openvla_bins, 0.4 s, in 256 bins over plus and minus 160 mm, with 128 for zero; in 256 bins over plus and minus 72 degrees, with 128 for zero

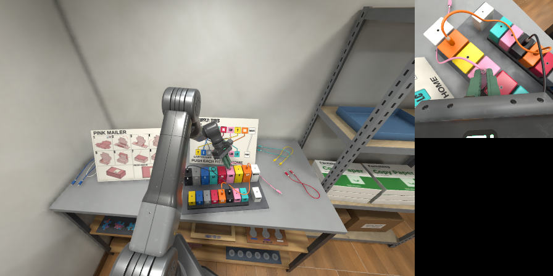R 118 152 889, 41 88 24, -63 46 -62, 10. Base. Head -38 39. Camera 791, 0 -78 -62

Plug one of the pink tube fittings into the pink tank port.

128 128 128 128 128 128 48 128 128 128 128 128
